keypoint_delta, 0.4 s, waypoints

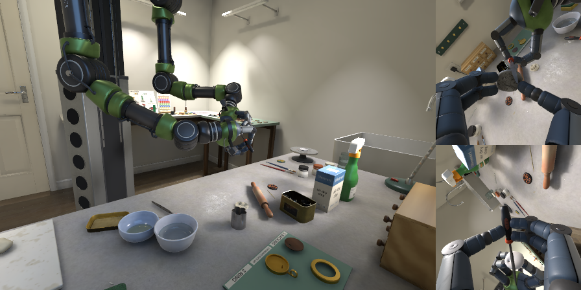R 117 175 688, 72 45 53, -62 76 20, 6, tips 0 -13 128, 12 10 130, -12 10 129. L 93 140 769, 34 42 -84, -79 62 -1, 29, tips 0 23 128, 12 -23 131, -12 -23 130. Base. Camera 360, 1 25 97, 100 -5 0

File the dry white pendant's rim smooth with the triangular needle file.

R492492514497505500504497498t500509495i500492495m500493496 L500499500510491500487510500t500489495i500510496m500510496 B500500500
